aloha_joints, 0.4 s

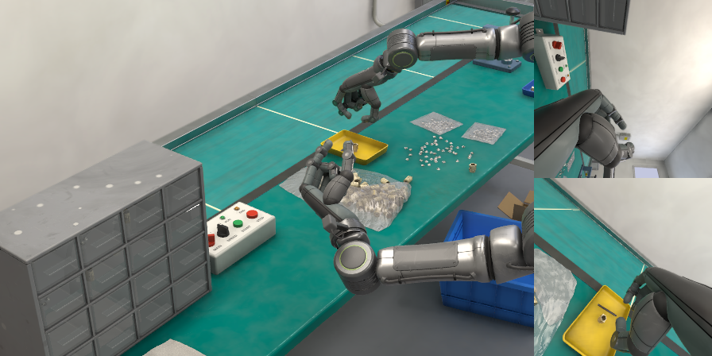R joints 4 46 80 24 -56 37, 549 -691 87, -2 -2 -100, 81 -59 -1, 17, tips 20 32 128, 21 80 130, 8 52 88, -12 48 78, -25 47 71. L joints 34 -7 44 113 -72 19, 653 -106 319, -33 -69 64, -74 62 28, 15, tips 18 -32 148, 18 -79 149, 7 -52 88, -12 -48 78, -26 -47 71. Torso joints 876. Camera 778 1273 1050, 0 -87 -50, -100 1 -3
[0.597, -0.125, 0.775, 1.978, -1.258, 0.325, 0.13, 0.018, -0.032, 0.148, 0.018, -0.079, 0.149, 0.007, -0.052, 0.088, -0.012, -0.048, 0.078, -0.026, -0.047, 0.071, 0.065, 0.807, 1.393, 0.417, -0.978, 0.647, 0.15, 0.020, 0.032, 0.128, 0.021, 0.080, 0.130, 0.008, 0.052, 0.088, -0.012, 0.048, 0.078, -0.025, 0.047, 0.071, 0.876]

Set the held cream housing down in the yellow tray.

[0.597, -0.125, 0.775, 1.978, -1.257, 0.326, 0.13, 0.017, -0.032, 0.148, 0.018, -0.078, 0.149, 0.007, -0.052, 0.088, -0.012, -0.048, 0.078, -0.025, -0.047, 0.071, 0.060, 0.825, 1.410, 0.437, -0.993, 0.650, 0.15, 0.020, 0.031, 0.128, 0.021, 0.080, 0.130, 0.008, 0.052, 0.088, -0.012, 0.048, 0.079, -0.025, 0.047, 0.071, 0.876]
